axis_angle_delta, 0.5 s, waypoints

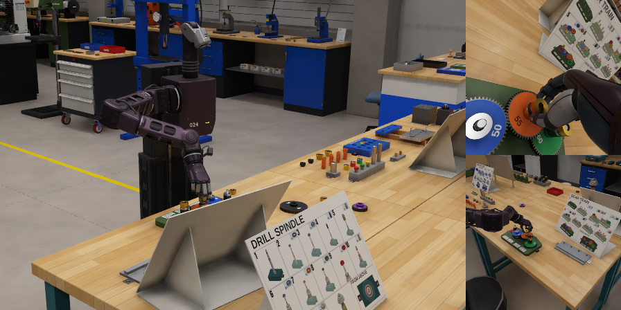R 485 -220 950, 0 0 -100, 99 -17 0, 22, tips 12 22 105, 20 57 105, 5 56 105, -9 36 47, -18 35 43. Base. Camera 2077 -1236 1671, -78 56 -29, 58 82 2

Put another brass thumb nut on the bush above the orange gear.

position: 0.0 0.0 -0.1; rotation: 0.02 0.01 -1.00 7.9; thumb: 0.0 -0.1 0.0; index: 0.0 0.1 0.0; middle: 0.0 0.1 0.0; ring: 0.0 -0.1 0.0; little: 0.0 0.0 0.0
base: 0.0 0.0 0.0
